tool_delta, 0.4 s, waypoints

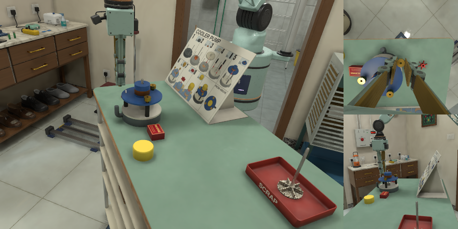R -161 358 856, -1 100 1, -27 -1 96, 22. Camera 499, 4 50 86, 100 -8 0

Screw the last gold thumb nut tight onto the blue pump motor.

R490466476501499500478
